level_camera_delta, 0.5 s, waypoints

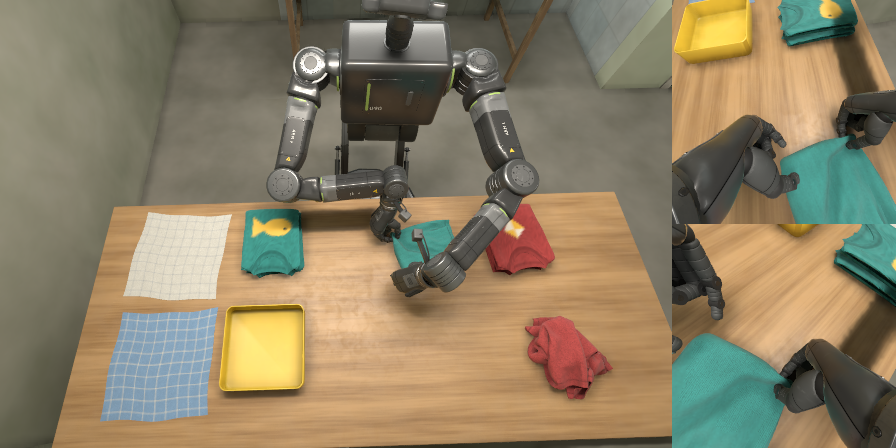R 175 1056 443, 53 83 -15, -82 46 -33, 0, tips 16 37 123, 16 56 124, 6 45 62, -10 43 56, -22 42 51. L 199 994 317, 28 84 46, 85 -44 29, 27, tips 15 -18 124, 15 -76 125, 6 -43 74, -10 -40 66, -21 -39 59. Base. Camera 1074, -1 91 42, 100 1 0

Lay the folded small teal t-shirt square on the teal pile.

R500501500500500500501t500506498i501494498m500500501r500500500l500500500 L495505499501500497500t500500500i500500500m500500500r500500501l500500500 B500500500
